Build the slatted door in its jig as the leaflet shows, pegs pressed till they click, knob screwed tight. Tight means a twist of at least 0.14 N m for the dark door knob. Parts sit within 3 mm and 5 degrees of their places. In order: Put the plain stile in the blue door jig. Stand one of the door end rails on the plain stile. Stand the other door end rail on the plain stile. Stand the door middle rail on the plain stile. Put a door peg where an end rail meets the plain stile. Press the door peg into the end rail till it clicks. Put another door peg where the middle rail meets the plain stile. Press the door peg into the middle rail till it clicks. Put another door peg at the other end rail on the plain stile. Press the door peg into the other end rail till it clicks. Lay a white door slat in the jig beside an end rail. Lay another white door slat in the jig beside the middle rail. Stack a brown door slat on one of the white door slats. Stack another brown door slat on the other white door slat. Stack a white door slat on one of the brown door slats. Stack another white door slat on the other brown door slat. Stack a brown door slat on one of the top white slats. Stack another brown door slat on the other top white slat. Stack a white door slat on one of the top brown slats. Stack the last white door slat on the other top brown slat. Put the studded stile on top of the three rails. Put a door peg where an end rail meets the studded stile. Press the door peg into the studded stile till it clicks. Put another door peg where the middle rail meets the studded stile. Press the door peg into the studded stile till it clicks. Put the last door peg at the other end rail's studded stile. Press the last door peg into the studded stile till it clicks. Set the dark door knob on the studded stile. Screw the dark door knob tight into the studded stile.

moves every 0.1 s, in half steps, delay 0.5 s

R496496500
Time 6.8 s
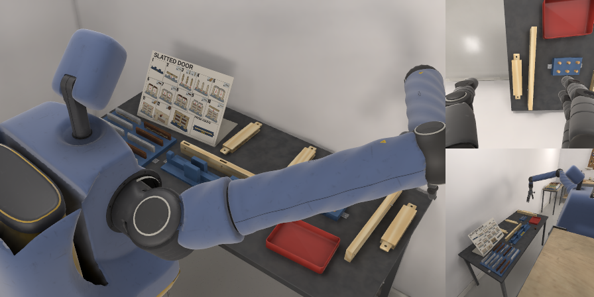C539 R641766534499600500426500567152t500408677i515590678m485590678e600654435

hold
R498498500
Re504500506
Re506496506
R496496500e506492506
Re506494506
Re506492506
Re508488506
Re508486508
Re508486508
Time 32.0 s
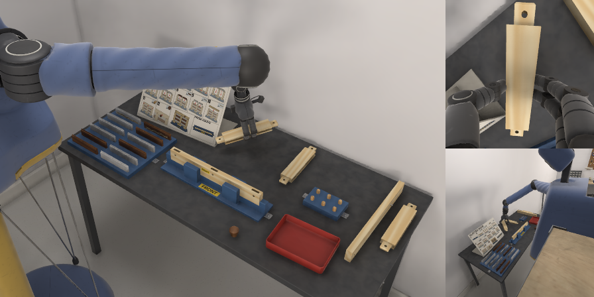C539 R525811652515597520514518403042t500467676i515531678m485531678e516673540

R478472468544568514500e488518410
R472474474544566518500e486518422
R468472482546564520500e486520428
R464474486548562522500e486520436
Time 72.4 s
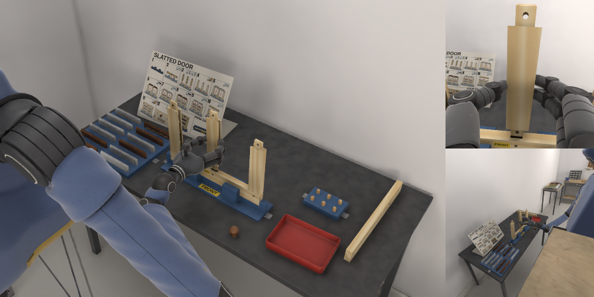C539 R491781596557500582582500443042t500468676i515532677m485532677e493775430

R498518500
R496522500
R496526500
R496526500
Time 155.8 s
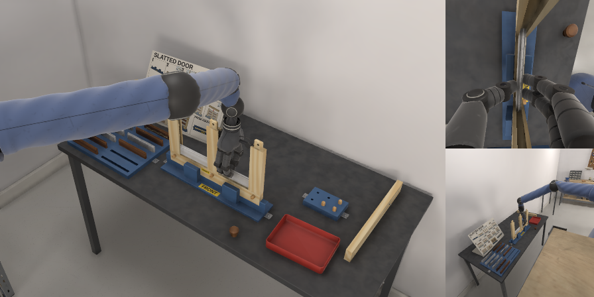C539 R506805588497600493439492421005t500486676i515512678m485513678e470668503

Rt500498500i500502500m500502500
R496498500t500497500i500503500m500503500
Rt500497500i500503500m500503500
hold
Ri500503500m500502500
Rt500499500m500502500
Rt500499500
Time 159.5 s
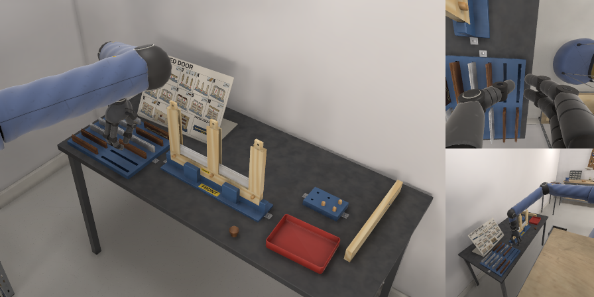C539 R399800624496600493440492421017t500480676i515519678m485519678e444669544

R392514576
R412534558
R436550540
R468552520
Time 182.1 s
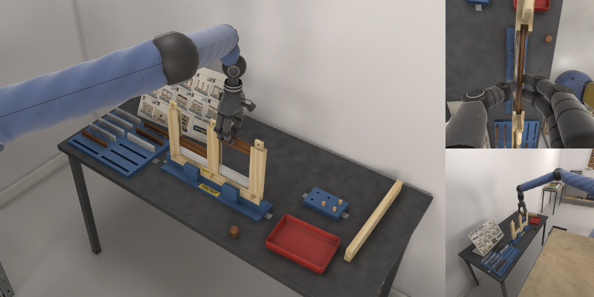C539 R507772588496600492440491421004t500485676i515512678m485513678e470644500

R498522500
R498516498
R498506500
hold
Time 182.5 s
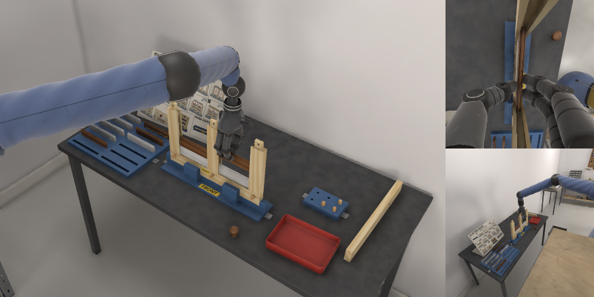C539 R507789588496600492440492421004t500485676i515512678m485513678e471657502

hold
hold
Rt500507497i500494497m500495498
Rt500501500i500499500m500499500
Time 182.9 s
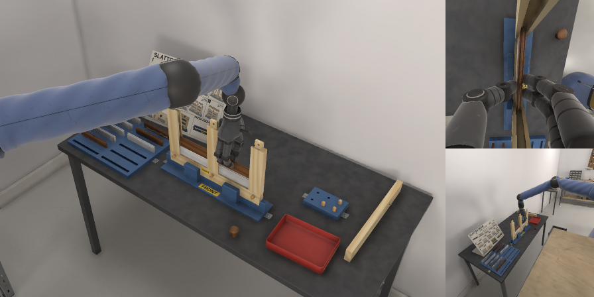C539 R507794588496600493440492421004t500485676i515512678m485513678e471659502

Rt500498500i500501500m500501500
Rt500497500i500503500m500503500
Rt500496500i500504500m500504500
hold
Rt500499500i500504500
Rm500502500
R496484498t500499500
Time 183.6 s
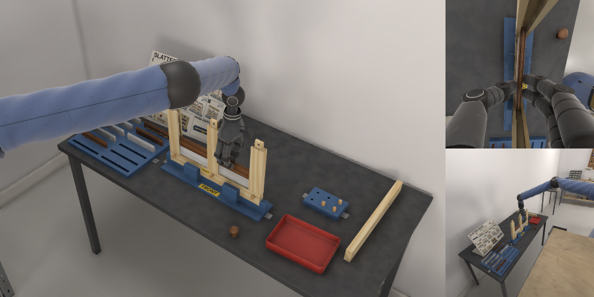C539 R507795588496600493440492421007t500484676i515514679m485514678e471659502

R496462498
R490446492
R478444478
R460456452
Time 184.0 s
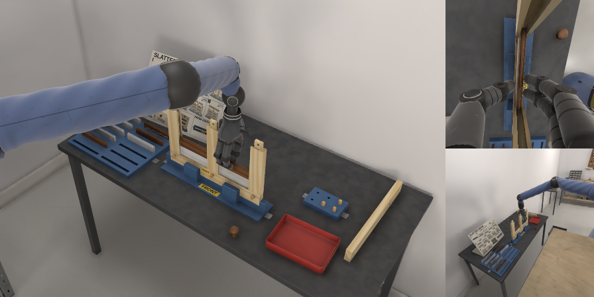C539 R507795588496600493440492421015t500481676i515518678m485518678e471659502

R444470426
R430484416e524484412
R426490424e518490424
R414496452e510498454
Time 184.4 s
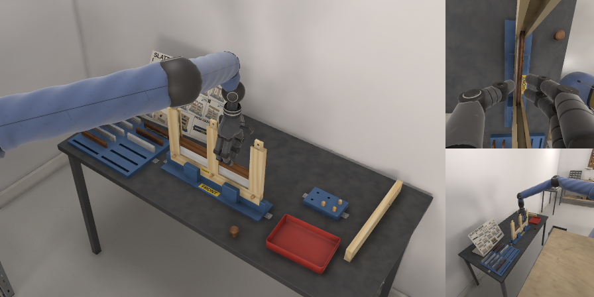C539 R506788587497600493440492421017t500480676i515519678m485519678e472654497

R396504486498500504500e502504492
R382508516498498504500
R376512536498498504500
R376512546498498504500
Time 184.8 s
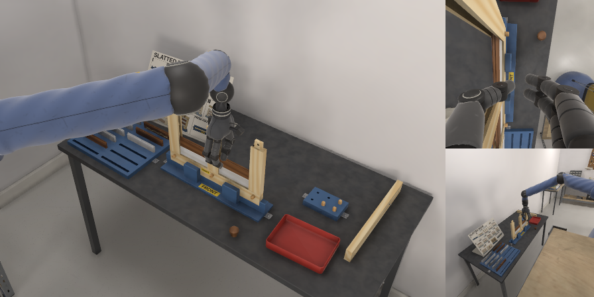C539 R496783574497600493440493421017t500480676i515519678m485519678e477650483

R380512554498498504500
R382512554498498502500e476514584
R380512554498498502500
R380508554498498504500
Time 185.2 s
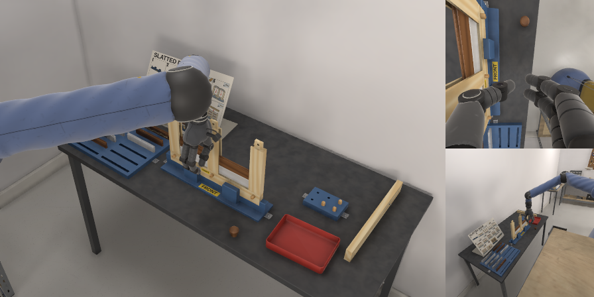C539 R473783570496600493440492420017t500480676i515519678m485519678e477650480

R380510552498498504500
R380510550498496502500e468520580
R378510548e464518580
R376510546500498502500e460518580
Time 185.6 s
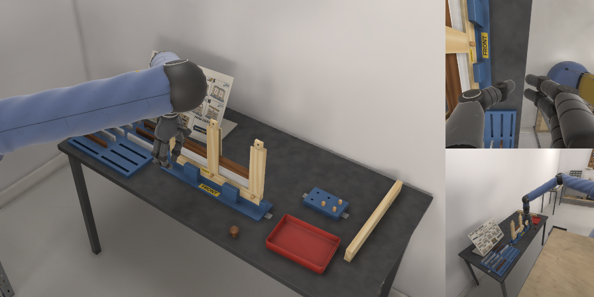C539 R449787581495599491441490420017t500480676i515519678m485519678e473652496

R376512544498498504500e454524582
R378512544e454522580
R378518540
R388512538500498502500
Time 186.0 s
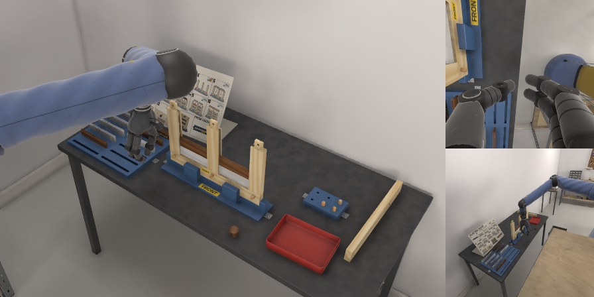C539 R424789592494599489443488419017t500480676i515519678m485519678e465656513

R400514530
R424512522
R448508514
R470502508
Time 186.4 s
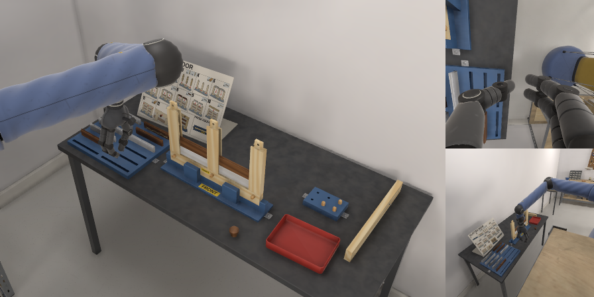C539 R402792600493599488444486418017t500480676i515519678m485519678e458659527

hold
hold
hold
hold
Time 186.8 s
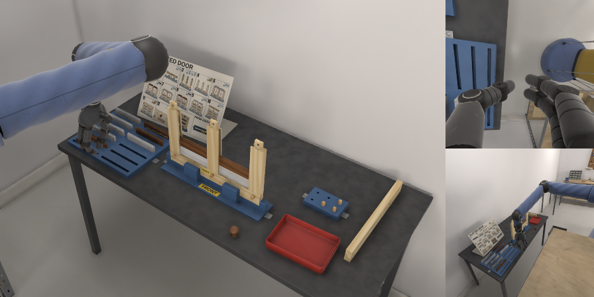C539 R381795607492599488445485418017t500480676i515519678m485519678e448664539

hold
hold
R498498500
hold
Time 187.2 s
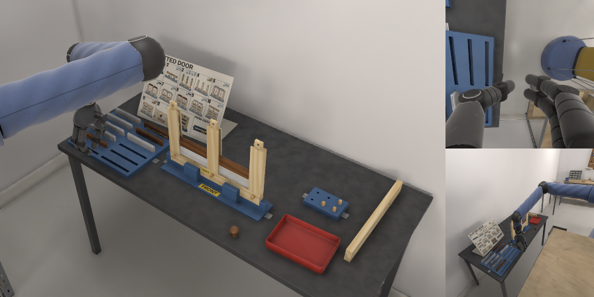C539 R378796608492599488445485418017t500480676i515519678m485519678e447665541

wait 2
B501500500
B505499500
B511497499
B517494499
B522493499
B528491499
B533490499
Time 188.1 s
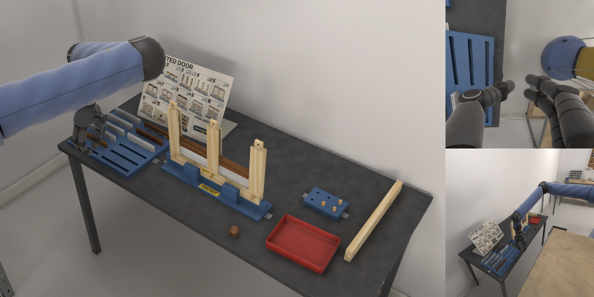C539 R378796608492599488445485418017t500480676i515519678m485519678e447665542

B537488499
B541487498
B545486498
B547486498
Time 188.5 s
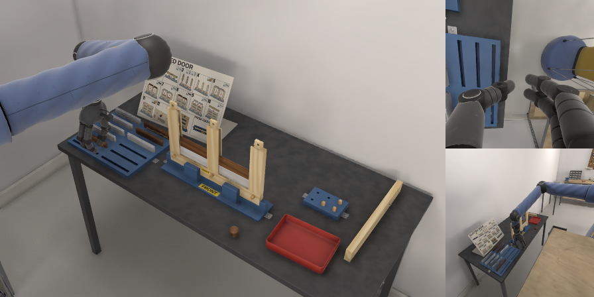C539 R385796613492599488445485418017t500480676i515519678m485519678e455665547

B549485498
B550484498
B550484498
B549485498
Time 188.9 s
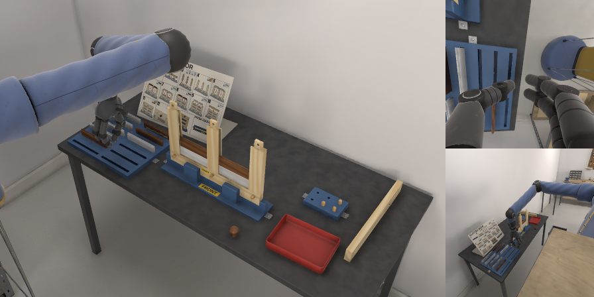C539 R399796622492599488445485418017t500480676i515519678m485519678e469665557

B549485498
B547485498
B544486498
B540488498
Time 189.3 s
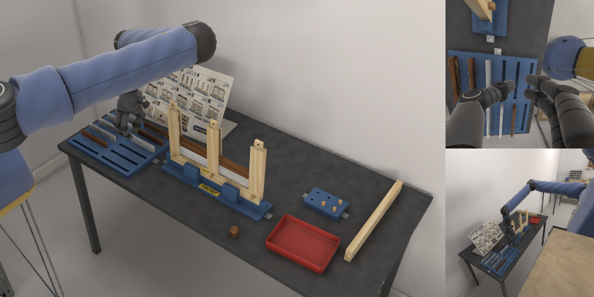C539 R417796634492599488444485418017t500480676i515519678m485519678e487665568

B536489498
B532490498
B527491499
B522493499
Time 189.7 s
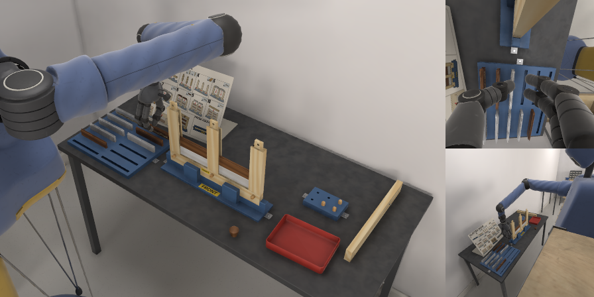C539 R432796645492599488444485419017t500480676i515519678m485519678e500665577

B516495500
B510497500
hold
hold
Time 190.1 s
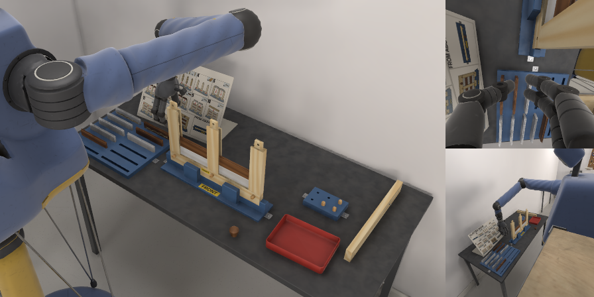C539 R447796654491599488443485419017t500480676i515519678m485519678e516665587

R492498500
R472506502
R444516504502502498500
R408524506
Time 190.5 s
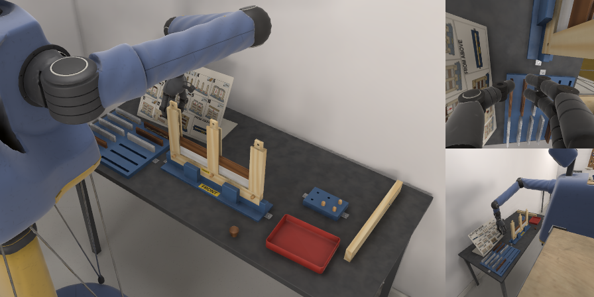C539 R453796658491599488443485419017t500480676i515519678m485519678e520665590

R380530506504504496500
R366536506506504496500e432542566
R368540504506502496500
R392540506504502498500
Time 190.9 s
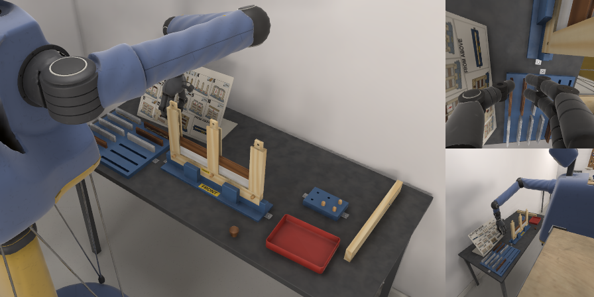C539 R449797658491599488443486419017t500480676i515519678m485519678e517667593

R418542504504502498500
R454540502
R480534500
R498518500
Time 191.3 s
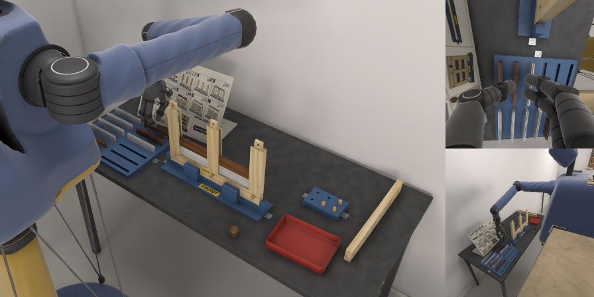C539 R425804659494599491441489420017t500480676i515519678m485519678e504675605

hold
hold
hold
hold
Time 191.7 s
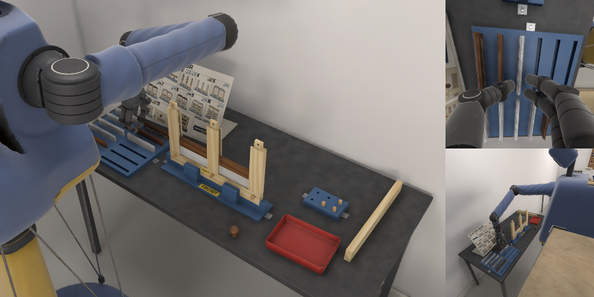C539 R411813660495600493440492421017t500480676i515519678m485519678e496683611

hold
R500500500
hold
hold
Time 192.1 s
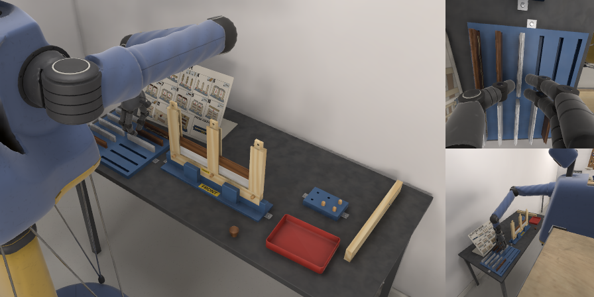C539 R411814660495600493440492421017t500480676i515519678m485519678e496683611

hold
R498514496498500500500
R498530494
R498542494
R498542496
R498534498500502500500e494520498
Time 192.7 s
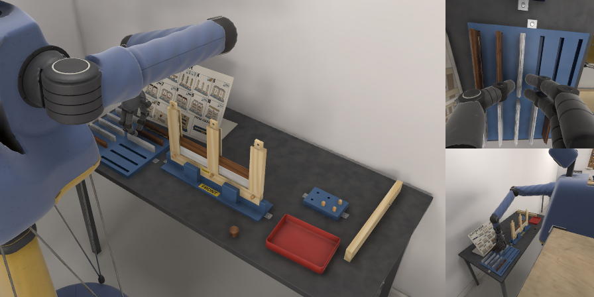C539 R411815660495600493440492421017t500480676i515519678m485519678e496683610

R498522498t500504500i500495500m500496500
R498510500500500500500t500505500i500494500m500495500
Rm500495500
Rt500505500i500494500m500495500
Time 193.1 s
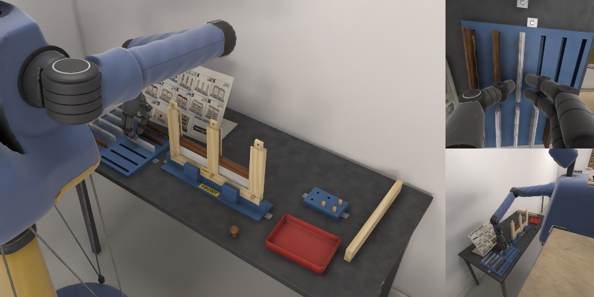C539 R411821659495600492440491421017t500480676i515519678m485519678e495689610

Rt500500501i500494500m500495500
Rt500502499i500497499m500498499
Rt500508496i500494497m500494497
Rt500515493i500491495m500492496
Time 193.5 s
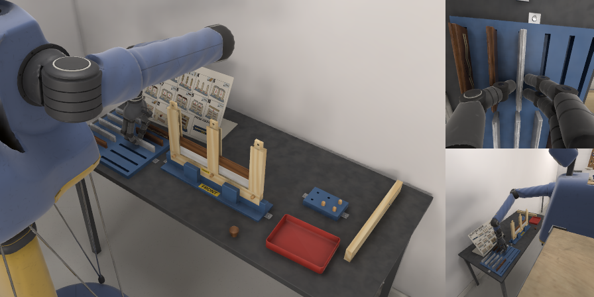C539 R411826659494600492439490421010t500483676i515515678m485515678e494690610

Rt500515493i500490495m500490496
Rt500515494i500489495m500490496
hold
hold
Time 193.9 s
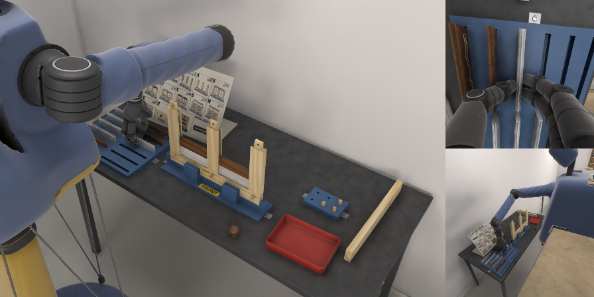C539 R411826659494600492440490421007t500483677i515513679m485513678e494690610

R498470500t500514494
R498440498
R500408496
R502394486
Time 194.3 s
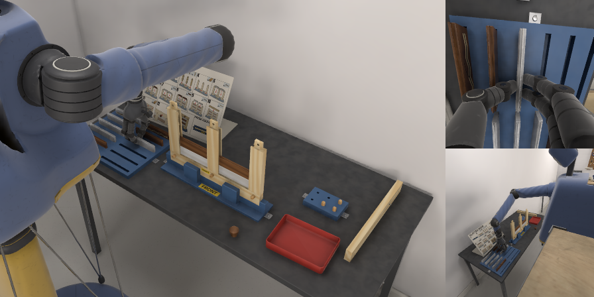C539 R411826659494600492440490421005t500485676i515512678m485513678e494690610

R514382466500502500500e542420478
R524382444500504498500
R534384432
R538386428
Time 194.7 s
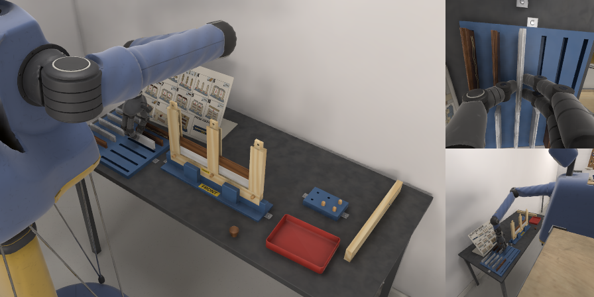C539 R411818659494600492440491421005t500485676i515512678m485513678e496687610

R542388428498502500500
R542388430498502498500e558422436
R548388434e550418434
R552388436e552418424
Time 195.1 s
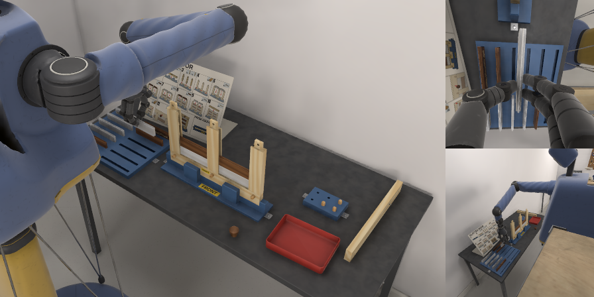C539 R416791649495600494438492422005t500485676i515512678m485513678e507667603

R562394438498498498500e558426410
R572400438e558430398
R586408442498498500500e556438386
R596418446496496500500e556448378
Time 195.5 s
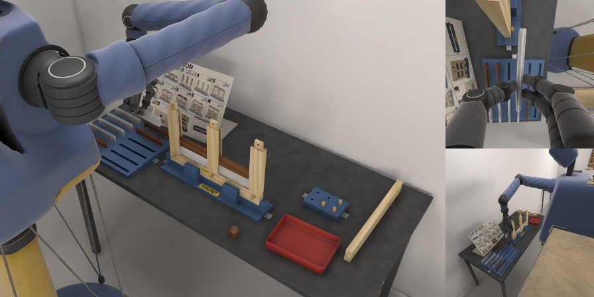C539 R426768635496600495437493422005t500485676i515512678m485513678e519651590

R602434452e552464376
R604450458e544474382
R588480468e528464404
R566506478e510450434
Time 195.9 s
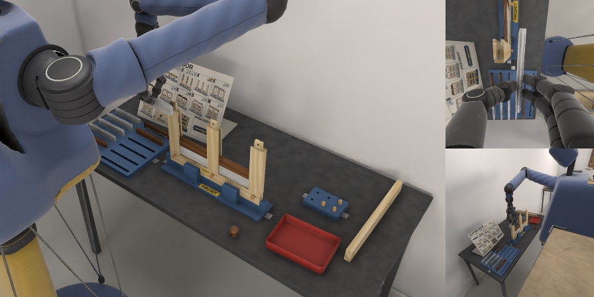C539 R439750624497600495438494422005t500485676i515512678m485513678e528639575

R534524488498498498500e496456472
R512526496e492470494
R500518500e494484502
hold
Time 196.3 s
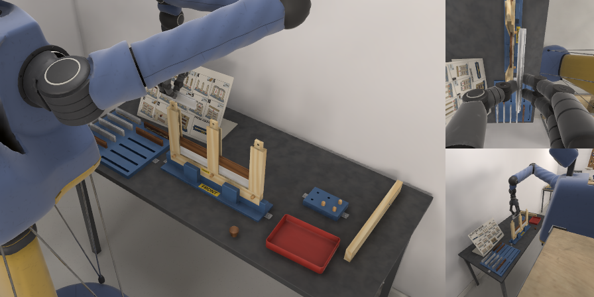C539 R463738614496600494439493421005t500485676i515512678m485513678e540628545

hold
hold
hold
R496498500
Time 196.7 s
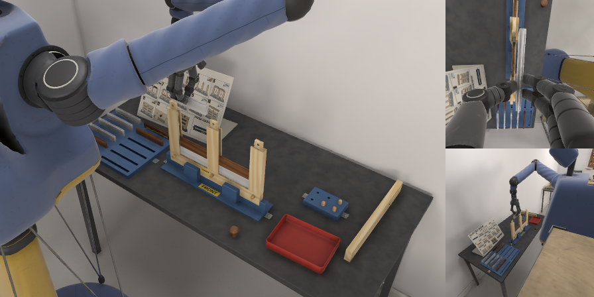C539 R467743612497600493440493420005t500485676i515512678m485513678e539621543

R494498500
R494498500
hold
R496498500
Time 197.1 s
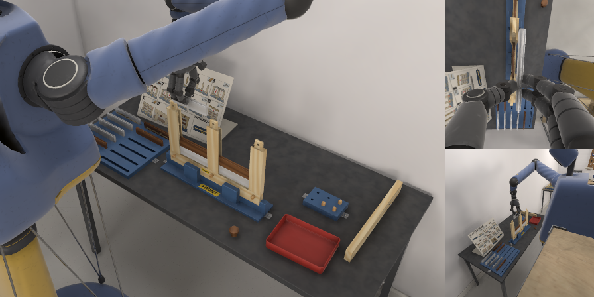C539 R468743612497600494440493420005t500485676i515512678m485513678e538620543

hold
hold
R506506510498500498500e490486512
R514516518494500496500e480472528
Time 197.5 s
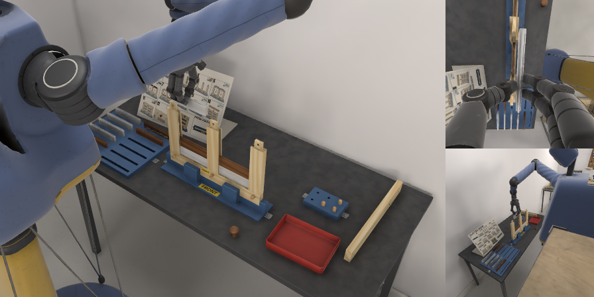C539 R467743612497600494440493420005t500485676i515512678m485513678e538620543

R512528516494502494500e482486536
R502536508496500494500e490510534
R498536502498500494500
R498530498498500496500
R498520498
R496512500
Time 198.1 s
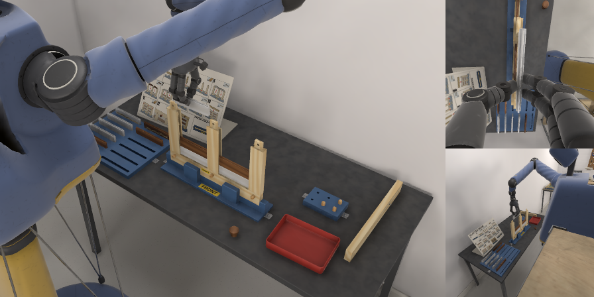C539 R470747615499600490439492421005t500485676i515512678m485513678e535617549

R494510502
R492508502
R496508500504500502500
R500506498506500506500
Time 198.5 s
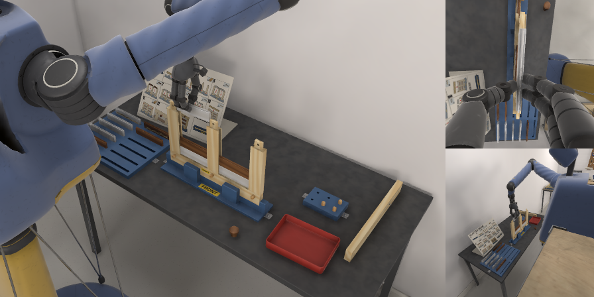C539 R470754615501599489439492421005t500485676i515512678m485513678e534620553

R500504496506500506500
hold
hold
R496496502
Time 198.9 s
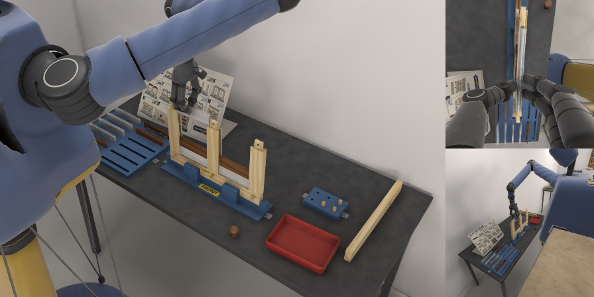C539 R469756615501599490439492421005t500485676i515512678m485513678e535622554

hold
hold
hold
R500498496
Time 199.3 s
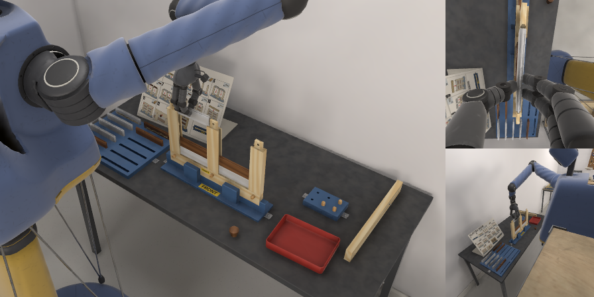C539 R470757615498600492439493421005t500485676i515512678m485513678e537624550

hold
hold
R496496500
hold
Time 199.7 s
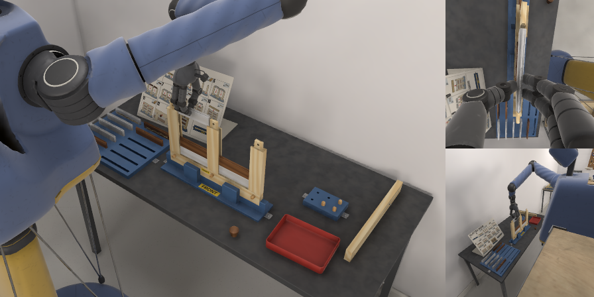C539 R470757615498600492439493421005t500485676i515512678m485513678e537624550

R498508500
R498528498500500502500
R498554498e510536504
R500576500
R498582502
R496578500
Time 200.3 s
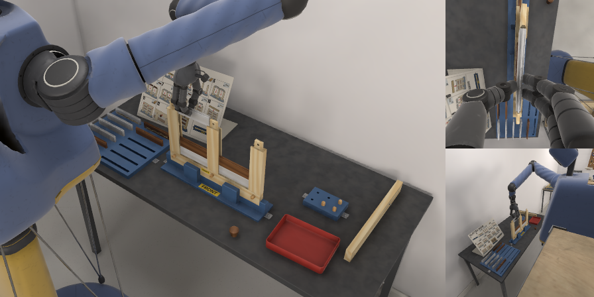C539 R470757615498600492439493421005t500485676i515512678m485513678e537624550

R496564498
R498546498e504534506
R498530498e502518504
R496520500
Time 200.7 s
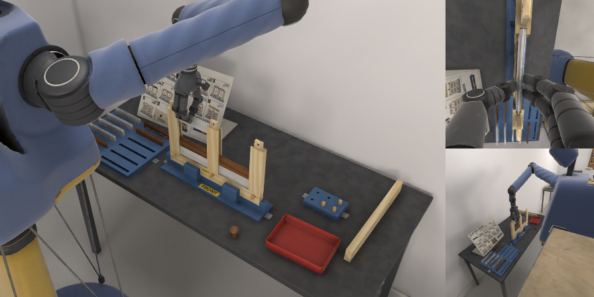C539 R470770615497600492439492421005t500485676i515512678m485513678e538634554

R496512500
R498504500
hold
hold
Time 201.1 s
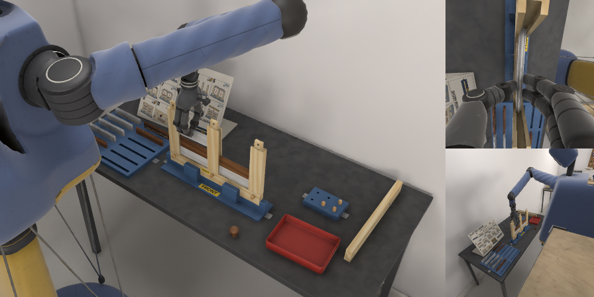C539 R470782615497600492439492421005t500485676i515512678m485513678e538641557

Rt500511496i500492497m500492497
Rt500504499i500497499m500497499
Rt500499500i500501500m500501500
Rt500498500i500502500m500502500
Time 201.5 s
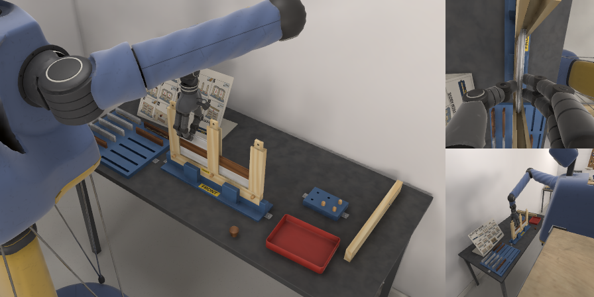C539 R470785615497600492440492421005t500485676i515512678m485513678e538643557

Rt500497500i500503500m500503500
Rt500496500i500504500m500504500
hold
Rt500499500i500503500
